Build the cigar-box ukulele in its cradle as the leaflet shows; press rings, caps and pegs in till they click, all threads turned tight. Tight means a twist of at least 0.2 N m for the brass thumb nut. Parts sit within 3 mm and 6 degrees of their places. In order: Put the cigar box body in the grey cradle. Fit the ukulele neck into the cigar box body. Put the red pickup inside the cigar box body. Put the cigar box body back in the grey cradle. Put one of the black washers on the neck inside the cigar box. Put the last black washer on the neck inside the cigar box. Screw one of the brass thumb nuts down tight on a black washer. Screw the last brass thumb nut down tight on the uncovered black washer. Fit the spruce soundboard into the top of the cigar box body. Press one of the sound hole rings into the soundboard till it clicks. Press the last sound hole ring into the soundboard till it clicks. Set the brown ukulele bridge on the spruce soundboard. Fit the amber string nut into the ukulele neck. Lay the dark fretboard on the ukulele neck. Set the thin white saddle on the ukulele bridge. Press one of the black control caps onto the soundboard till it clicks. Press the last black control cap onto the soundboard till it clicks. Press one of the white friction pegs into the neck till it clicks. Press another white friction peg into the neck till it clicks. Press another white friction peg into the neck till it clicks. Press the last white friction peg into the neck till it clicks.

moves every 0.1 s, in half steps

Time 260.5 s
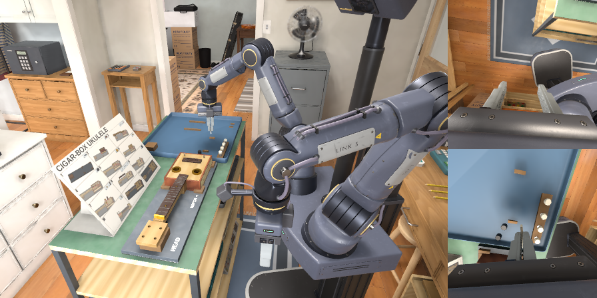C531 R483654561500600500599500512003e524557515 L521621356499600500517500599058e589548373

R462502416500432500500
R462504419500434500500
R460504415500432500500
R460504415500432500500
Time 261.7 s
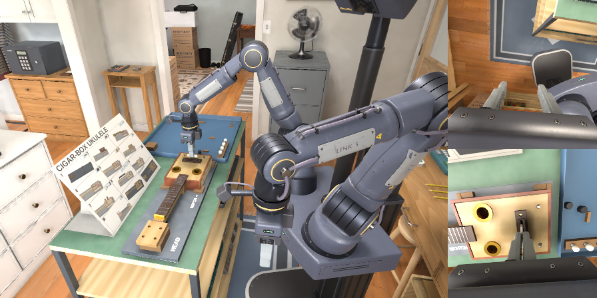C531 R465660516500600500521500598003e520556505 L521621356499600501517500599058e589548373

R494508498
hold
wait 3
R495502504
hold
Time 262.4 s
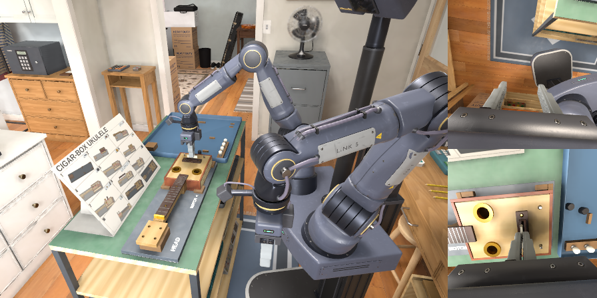C531 R465661516500600500521500598003e520557505 L521621356499600501517500599058e589548373

R495502504
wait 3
R494502501
R493506503
R493508503
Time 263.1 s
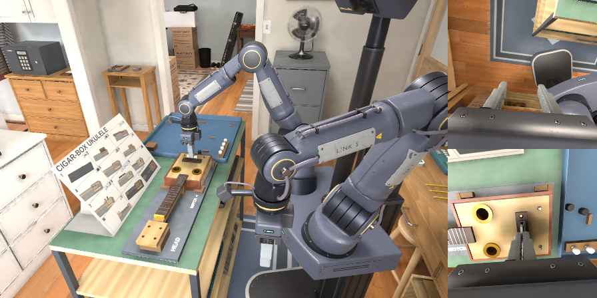C531 R464661516500600500521500598003e519557505 L521621356499600501517500599058e589548373

R493508503500498500500
R493506503
R495508504
R496508502
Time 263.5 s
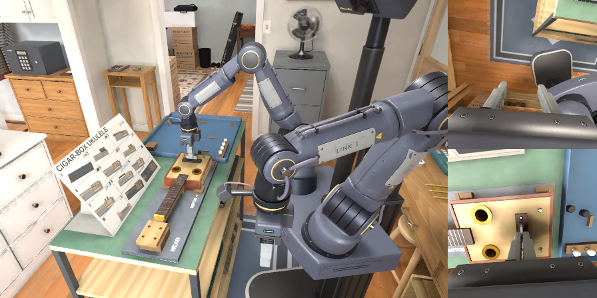C531 R464663517500600500520500598003e518558505 L521621356499600501517500599058e589548373

R496508502
R496508502
R496508502
R496508502
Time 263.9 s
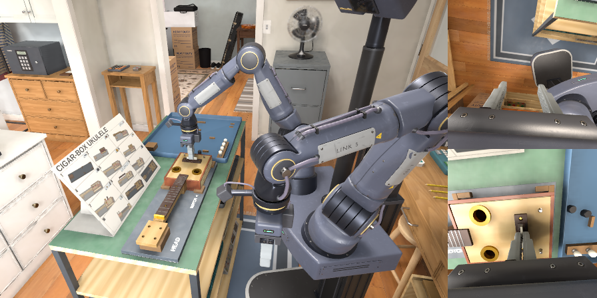C531 R464664517500600500520500598003e518558505 L521621356499600501517500599058e589548373

hold
hold
R496504499 L494504501500500500500
hold
hold
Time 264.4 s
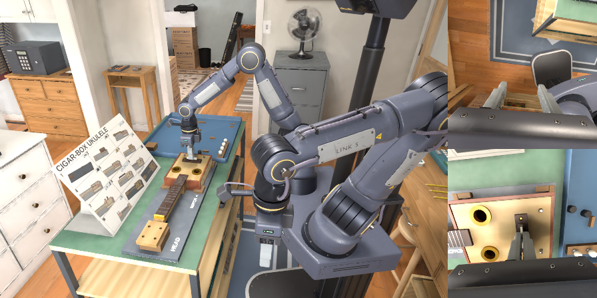C531 R464664516500600500520500598003e518558505 L521621356499600501517499599058e589548373

L496500499
hold
hold
R496504502500500500510
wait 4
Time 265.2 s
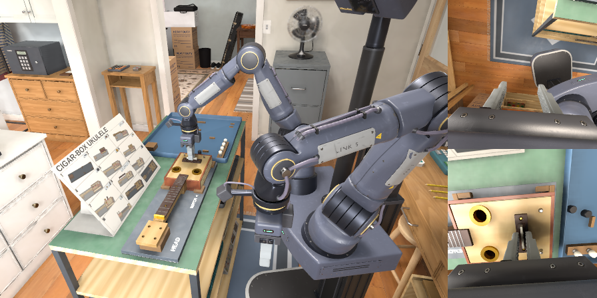C531 R464664516500600500520500598013e518558505 L520621356499600501517500599058e589548373

hold
R497494505
R497478508
R499470529500494500505
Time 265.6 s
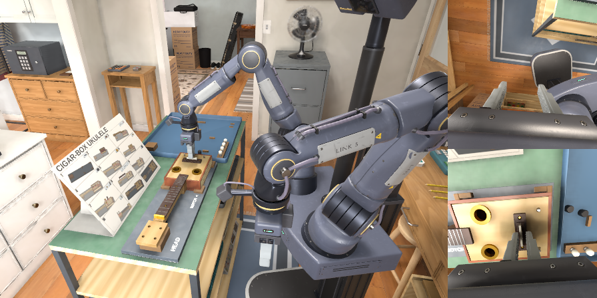C531 R464661518499600500520500598013e519557506 L520621356499600501517500599058e589548373

R504474564501484498500
R509486595501478498510
R510494613500474500500
R511506619500472500516
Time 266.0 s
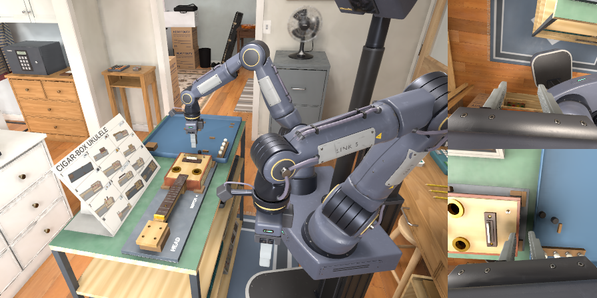C531 R467658538500600500503500600029e521557513 L521621356499600501517499599058e589548373

R510520617500472500500
R508542599500476500500
R506564578501482498500
R502568546503488500500
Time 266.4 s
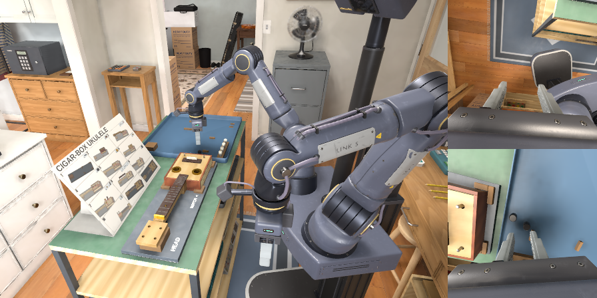C531 R468668556501600499487501599029e517564522 L520621357499600501517500599058e589548373

R499554522
R500534507502500501503
R499516502
R497506500500500500500
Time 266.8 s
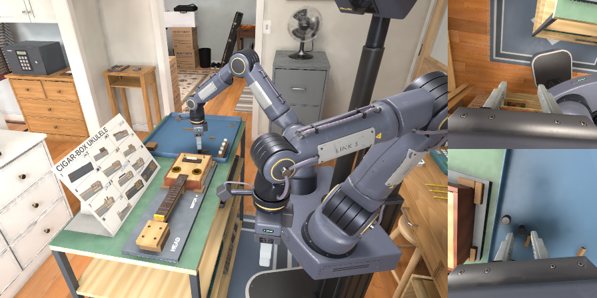C531 R469674558500600500486500599032e513567524 L521621356499600501517500599058e589548373

hold
hold
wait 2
R496522499
R496540499
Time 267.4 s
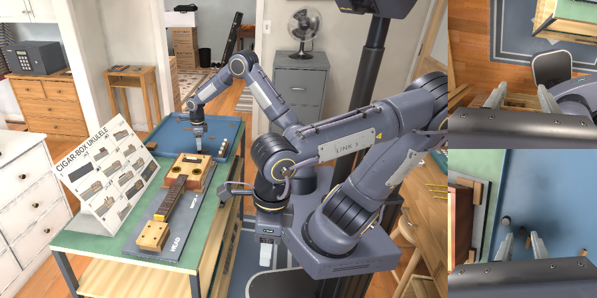C531 R469676558500600500486500599032e513568524 L521621356499600501517500599058e589548373

R497546500
R498538503
R496522502
hold
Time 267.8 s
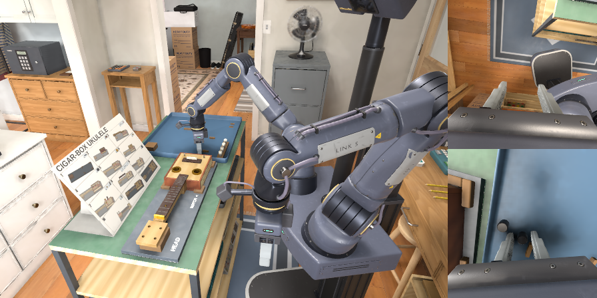C531 R469683558500600500486500599032e509571526 L520621356499600501517500599058e589548373

hold
R497502500500500500468
hold
hold
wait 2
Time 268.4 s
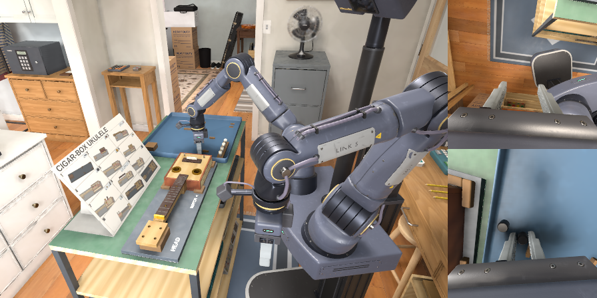C531 R469682558500600500486500599018e509571526 L520621356499600501517500599058e589548373

hold
hold
hold
R496484502
R496464499
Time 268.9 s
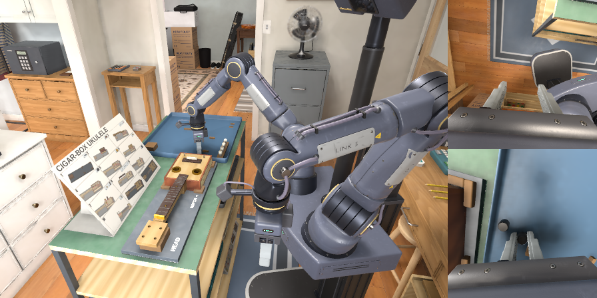C531 R468680558500600500486500599018e510571525 L520621357499600501517500599058e589548373

R497434493
R501418481500496500500
R507410456500494500500
R513420430501490498500
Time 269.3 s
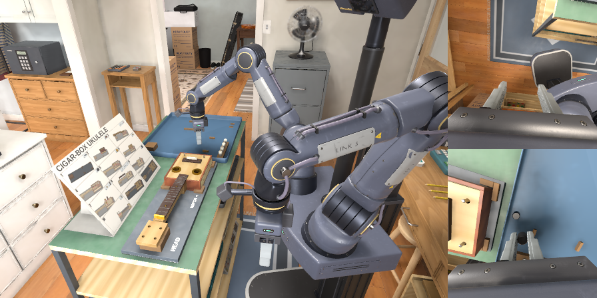C531 R470663551499600500483500599018e519562522 L521621357499600501517500599058e589548373

R519446405500486497500
R522476393498484499500
R520500399498486499500
R517510411500488500500
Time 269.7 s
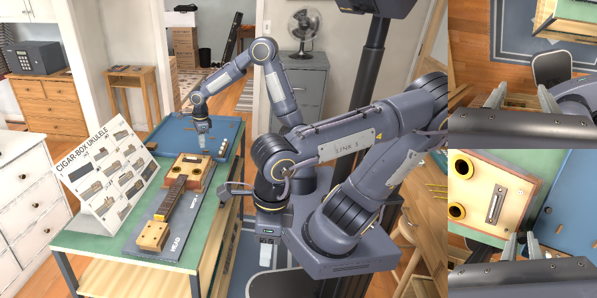C531 R475658530500600500473500596018e530554517 L521621356499600501517500599058e589548373

R510520438501490498500
R504524466
R499518487498498499500
R497508498
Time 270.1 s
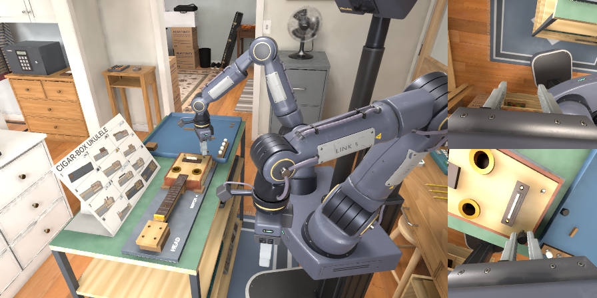C531 R477662523500600500469500595018e530554515 L520621356499600501517500599058e589548373

hold
hold
hold
R494506501
R494510501e536486501
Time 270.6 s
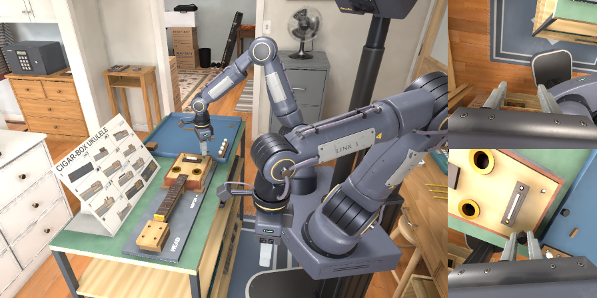C531 R477662523500600500469500595018e529554515 L521621356499600501517500599058e589548373

R494510501
R496508499
R496508502
R496508502
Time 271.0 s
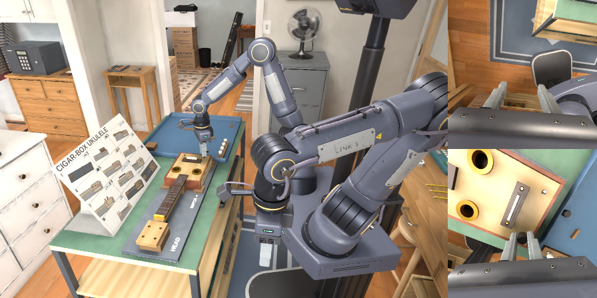C531 R477664523500600500469500595018e528554514 L521621356499600501517500599058e589548373

R496508502
R497508500
R497512500
R496514502
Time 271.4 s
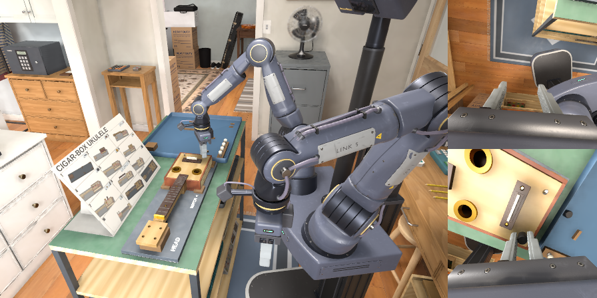C531 R477665523500600500469500595018e527555513 L521621356499600501517500599058e589548373

R496514502
R496512502
R496514502
R496516502
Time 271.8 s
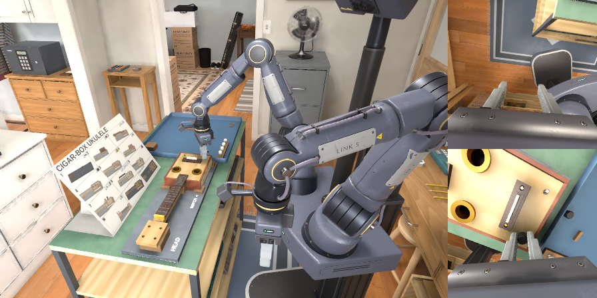C531 R477667523500600500469500595018e526555513 L521621356499600501517499599058e589548373

R496504499 L493504503500500500500
hold
hold
L497500498
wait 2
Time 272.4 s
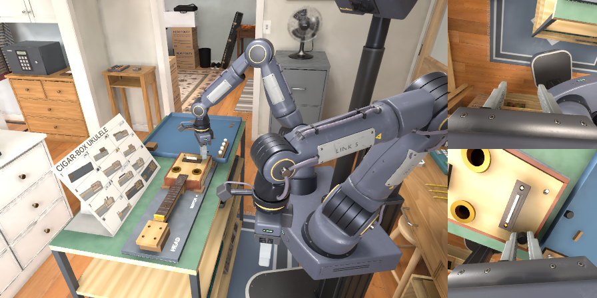C531 R477667523500600500469500595018e526555513 L520621357499600501517499599058e589548373

R496504502500500500510
hold
hold
hold
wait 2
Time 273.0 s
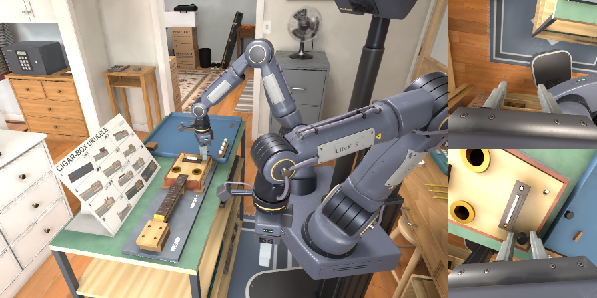C531 R477667523500600500469500595028e526555513 L520621357499600501517499599058e589548373

R497498500
R496486502
R494472505500496500500
R484466526500478500500
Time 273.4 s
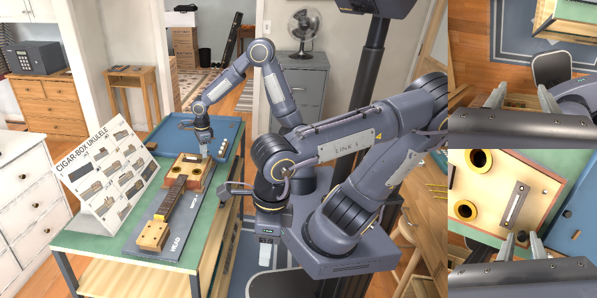C531 R476664523500600500468500595028e528554514 L520621357499600501517499599058e589548373

R474470547500458500500
R465482566500440500500
R461496573500430500503
R457510577503426500500
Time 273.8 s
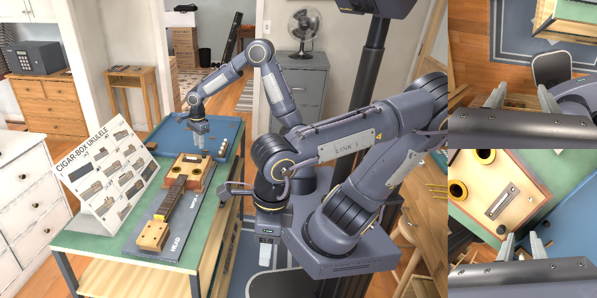C531 R470659535500600499434500575028e526557518 L520621357499600501517499599058e589548373

R458526576502428501500
R467548563500440500500
R476564544500458500500
R485560521502478501500
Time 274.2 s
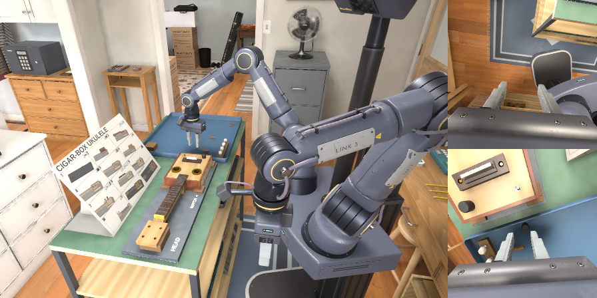C531 R464668548500600499409501541031e517565525 L520621357499600501517499599058e589548373

R493544510502492501500
R496524502
hold
hold
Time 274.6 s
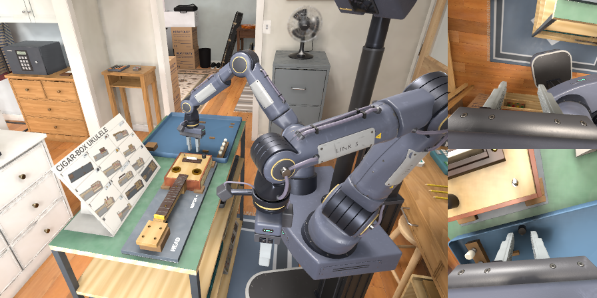C531 R463674549500600500407500538031e514568526 L520621357499600501517499599058e589548374

hold
R496520502
R496540502
R497546500
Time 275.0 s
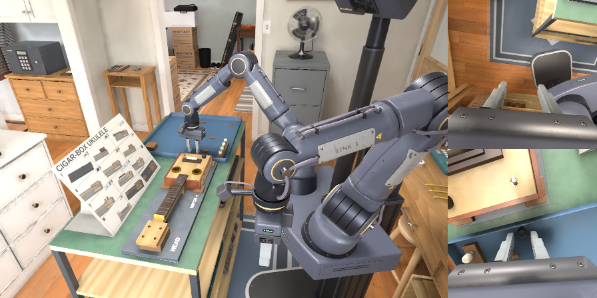C531 R463677549500600500407500538031e512569526 L520621357499600501517499599058e589548373

R497538500
R497522500
hold
hold
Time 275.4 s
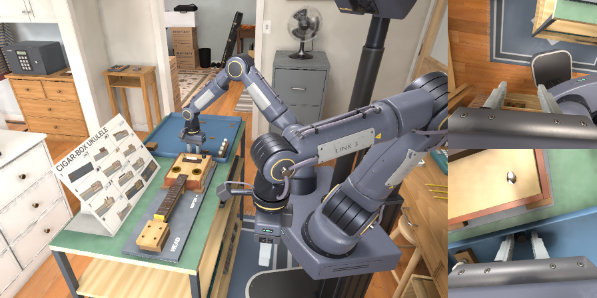C531 R463682549500600500407500538031e510572527 L520621357499600501517499599058e589548373

R497502500500500500469
hold
R496504502
hold
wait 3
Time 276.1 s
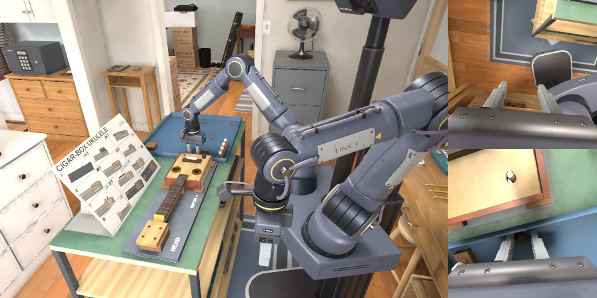C531 R463682549500600500407500538026e510572527 L520621357499600501517499599058e589548373

hold
hold
hold
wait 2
R496484499
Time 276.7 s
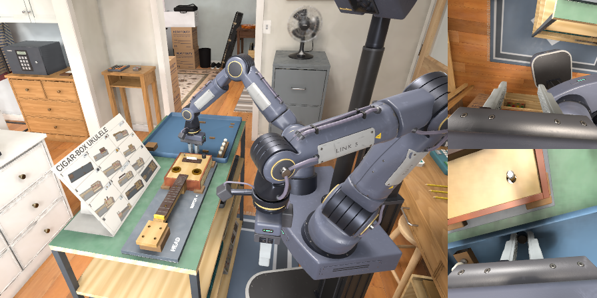C531 R463682549500600500407500538018e510572527 L520621357499600501517499599058e589548373

R496462499
R493432495
R489414487
R481408464
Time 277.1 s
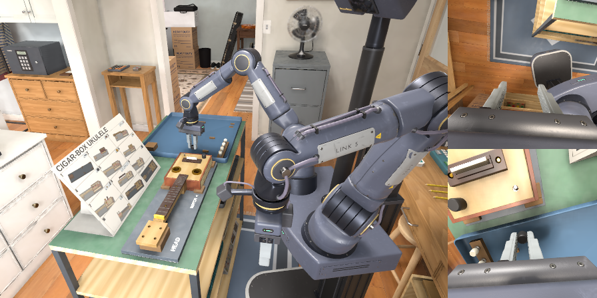C531 R462667547499600500407499538018e516566525 L520621357499600501517500599058e589548373

R473420439
R465456421
R462490416
R471516437e513482478
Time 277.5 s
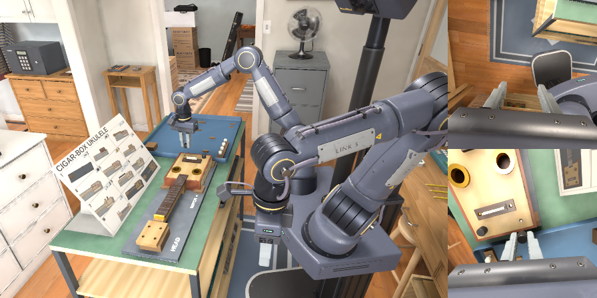C531 R456659530500600500407500538018e516563517 L520621357499600501517499599058e589548373

R481524464
R491518489
hold
hold
hold
